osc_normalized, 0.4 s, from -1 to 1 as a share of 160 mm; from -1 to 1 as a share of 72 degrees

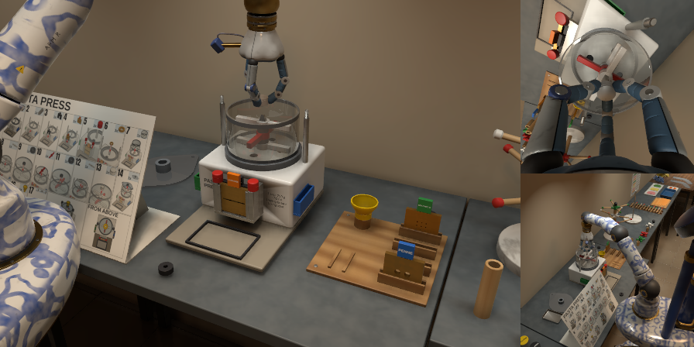R 521 -344 266, 2 3 -100, 97 -23 2, 20, tips 0 -18 145, 14 9 145, -16 9 145. Base. Camera -490 -583 654, 85 21 -48, 23 -97 -2

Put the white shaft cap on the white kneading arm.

[-0.002, -0.004, -0.077, 0.000, 0.000, 0.000, 0.93, 0.000, 0.000, 0.000, 0.000, 0.000, 0.000, 0.000, 0.000, 0.000, 0.000, 0.000, 0.000]
